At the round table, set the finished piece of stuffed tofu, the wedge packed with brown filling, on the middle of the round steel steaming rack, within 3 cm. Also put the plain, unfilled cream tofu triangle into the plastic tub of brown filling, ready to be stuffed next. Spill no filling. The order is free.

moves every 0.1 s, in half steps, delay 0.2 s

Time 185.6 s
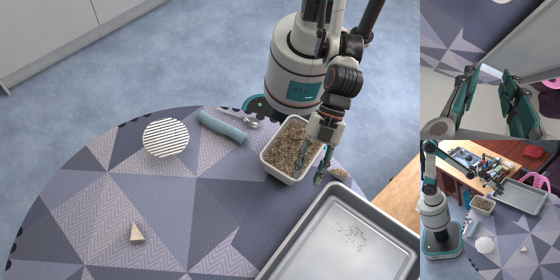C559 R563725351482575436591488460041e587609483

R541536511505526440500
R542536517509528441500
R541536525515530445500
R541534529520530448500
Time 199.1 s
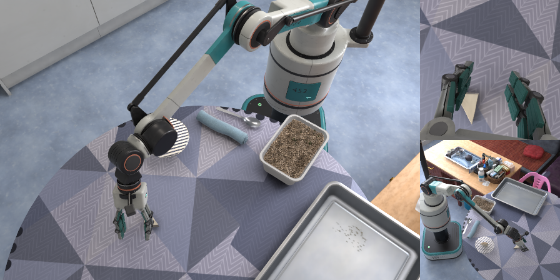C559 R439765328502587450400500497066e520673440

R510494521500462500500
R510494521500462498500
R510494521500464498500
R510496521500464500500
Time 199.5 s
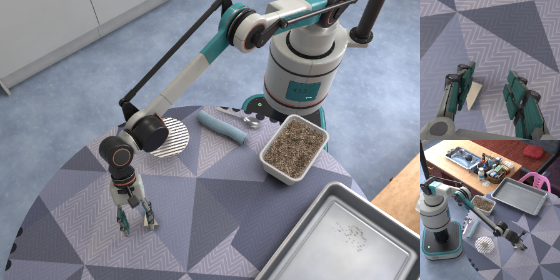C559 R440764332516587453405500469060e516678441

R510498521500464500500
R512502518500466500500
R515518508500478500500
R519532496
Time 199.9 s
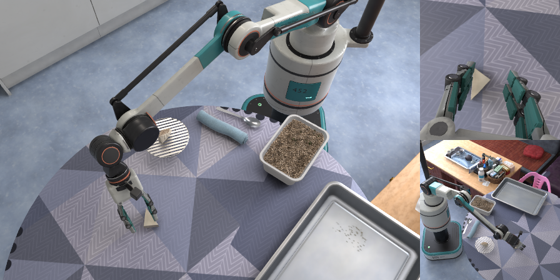C559 R442764337528587459417500444060e514685441

R517532490
R513524492500500500500
R506510497
hold
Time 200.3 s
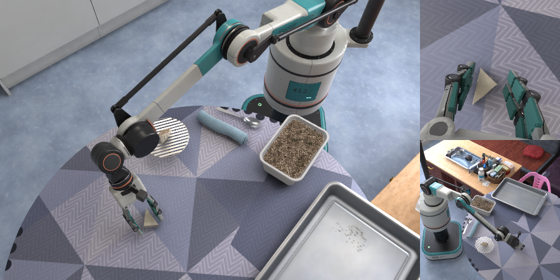C559 R446771335531587461421500438060e514690439

hold
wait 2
R504496500
hold
hold
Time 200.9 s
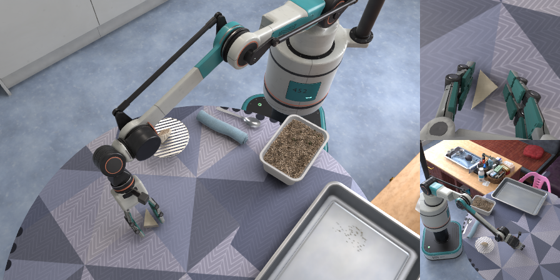C559 R446772335531587461421500438060e514690439

hold
R502496502500500500472
hold
hold
hold
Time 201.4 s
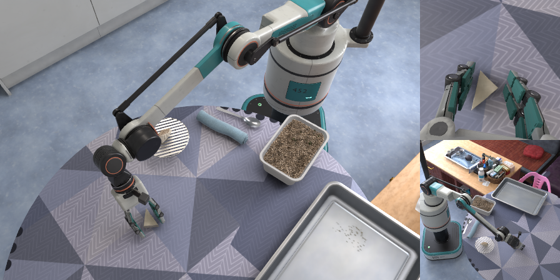C559 R446772335531587461421500438053e514690439

hold
R502496502500500500497
hold
hold
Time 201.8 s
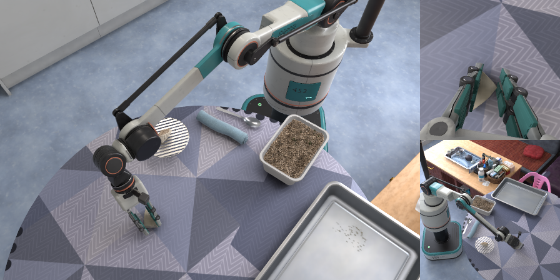C559 R446772335531587461421501438029e514690439

hold
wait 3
R504488502
R506476503
R507458505
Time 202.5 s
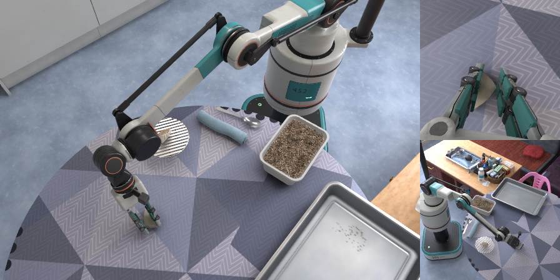C559 R446771335531587461421501438029e514689439

R511438505
R513430506
R511436505
R507454505
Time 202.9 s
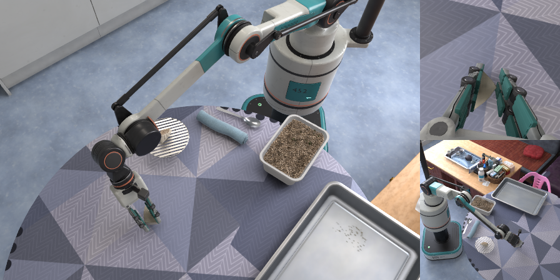C559 R448762336531587461421501438029e516680440

hold
hold
R502496502
hold
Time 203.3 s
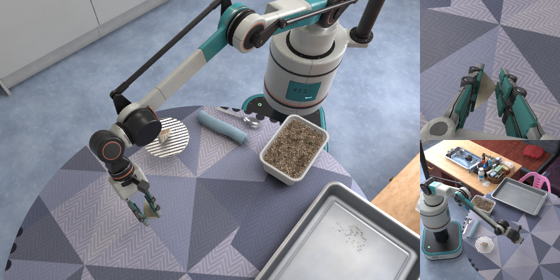C559 R449755336531587461421501438029e517676441

R515494508
R540492521500502500500
R564488534500504500500
R584484542500504500500
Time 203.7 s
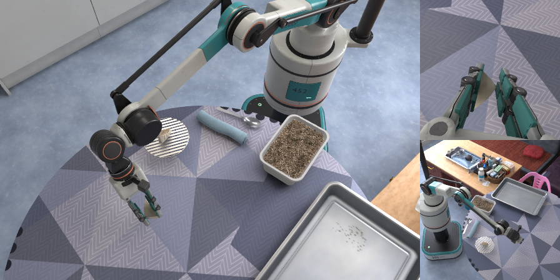C559 R453754338531587461421501439029e520669442

R591484547500504500500
R593484550500504500500
R593484550500504500500
R593484548502504500500
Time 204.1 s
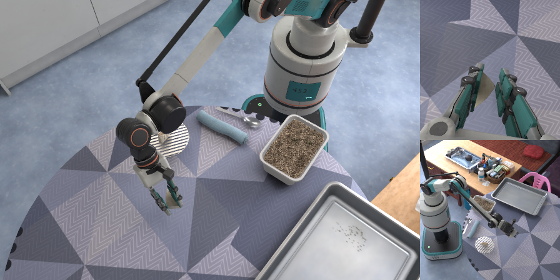C559 R470752346529586459419500441029e531647449

R593486548502506498500
R593486548
R593484548500504500500
R593484548500506500500
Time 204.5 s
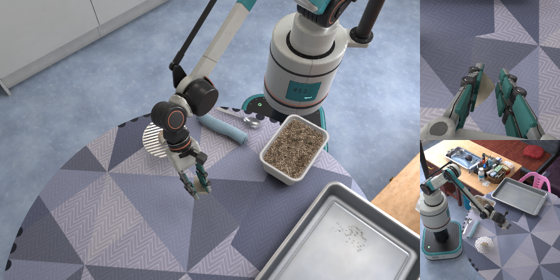C559 R490750356528586458417500445029e543632457

R595484548
R593486548502504498500
R593486548502504498500
R593486548500504500500
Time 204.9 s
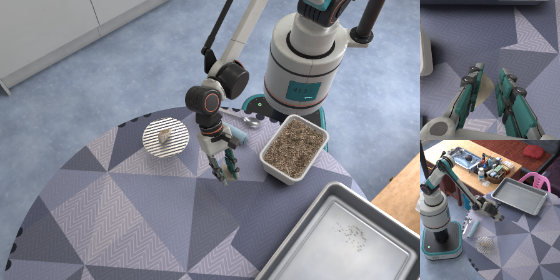C559 R511747366526586457415499448029e556621465

R593486548500504500500
R593484550500504500500
R593486548500504500500
R593486548500504498500
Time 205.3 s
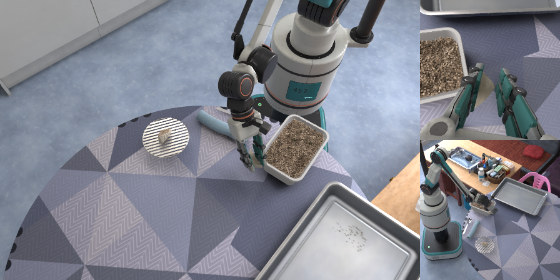C559 R535744377523587456412499452029e568613475

R591486547500506498500
R591488549
R576506541500502500500
R547532524
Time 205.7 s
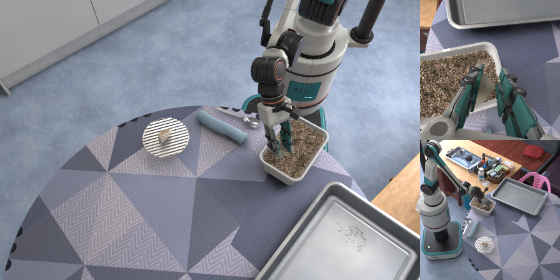C559 R553742386522587455411499455029e580608487

R519542510500500498500
R504534502500500498500
R500518502
R500506504
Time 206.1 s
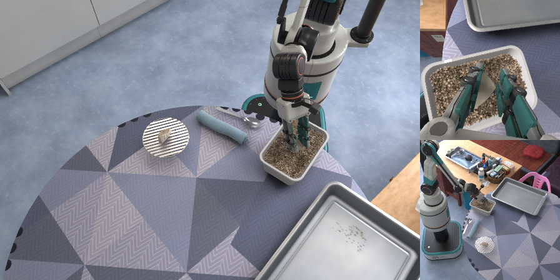C559 R562749390522586454410499456029e578609482

hold
hold
hold
hold
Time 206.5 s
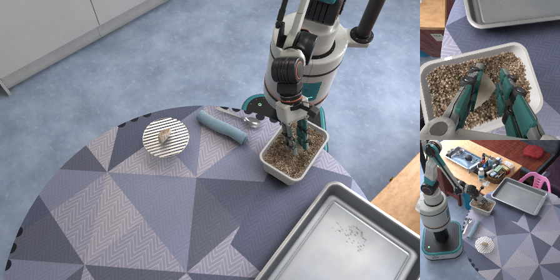C559 R562751391522586455410500456029e578610481

hold
R498498502
R498500502
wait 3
R500496502500500500526
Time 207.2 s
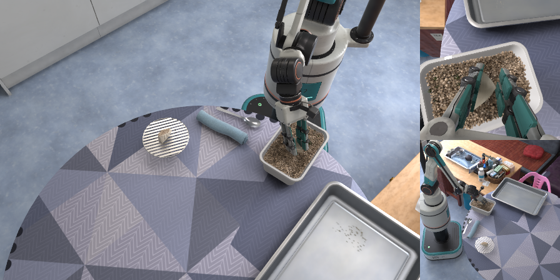C559 R562751391522586455410500456029e578610481

hold
hold
hold
hold
hold
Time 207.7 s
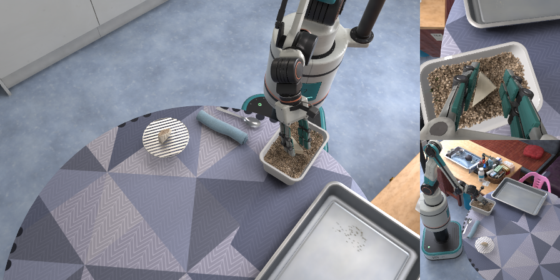C559 R562751391522587455410500456056e578610481

hold
hold
R500492498
R499480494
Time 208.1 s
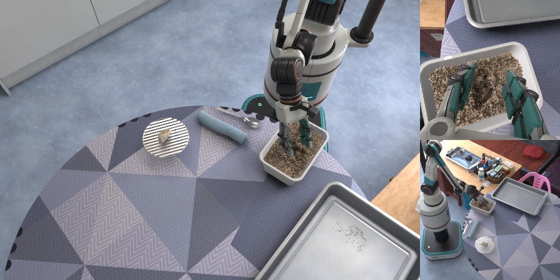C559 R562751391522587455410500456056e578610481

R497464490
R494448481
R493436471
R491432461
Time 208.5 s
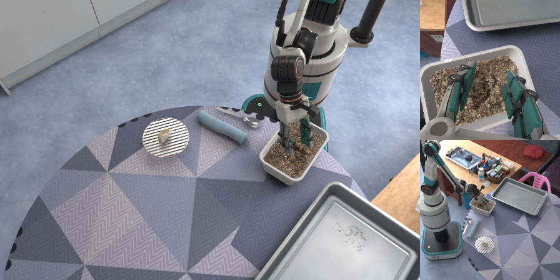C559 R561743388522587455410500456056e581608487

R489432454
R490436452
R491446461
R493458471
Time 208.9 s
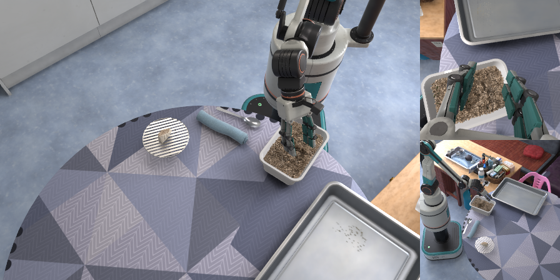C559 R559729378522587456410500456056e584607492

R496474483
R499488494
hold
hold
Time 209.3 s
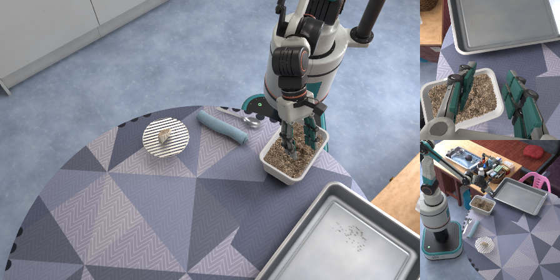C559 R558723374522587455410500456056e584607493

hold
hold
hold
hold
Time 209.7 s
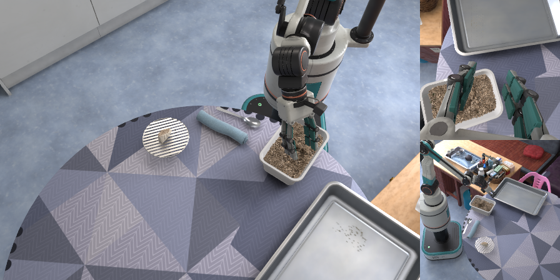C559 R558723374522587455410500456056e584607493

hold
hold
hold
hold
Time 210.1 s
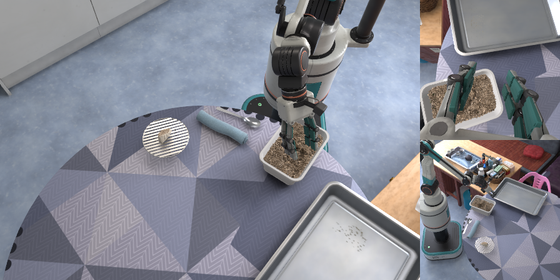C559 R558723374522587455410500456056e584607493

hold
hold
hold
hold
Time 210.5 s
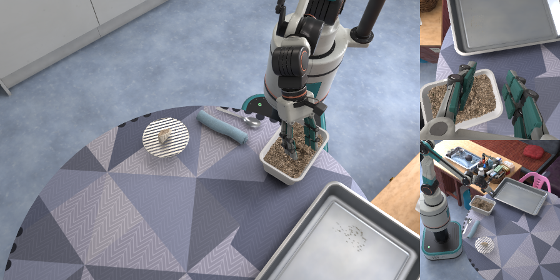C559 R558723374522587455410500456056e584607493

hold
hold
hold
hold
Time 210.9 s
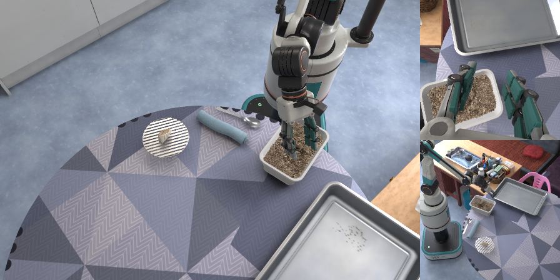C559 R558723374522587455410500456056e584607493

hold
hold
hold
hold
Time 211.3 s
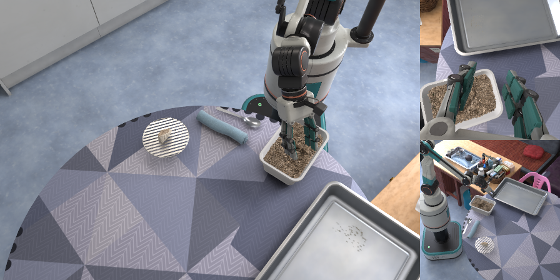C559 R558723374522587455410500456056e584607493

hold
hold
hold
hold
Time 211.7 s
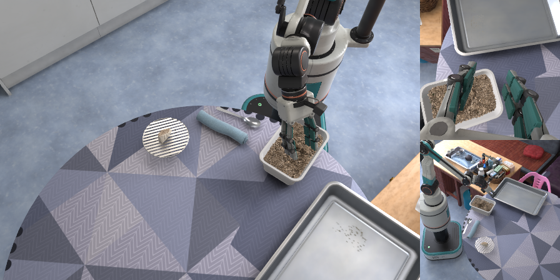C559 R558723374522587455410500456056e584607493

hold
hold
hold
hold
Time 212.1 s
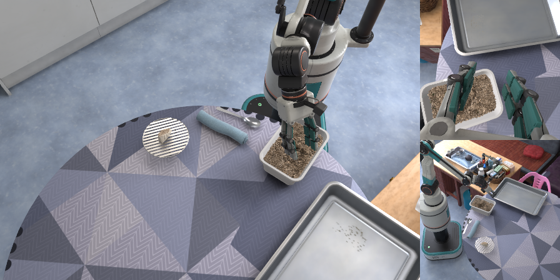C559 R558723374522587455410500456056e584607493

done
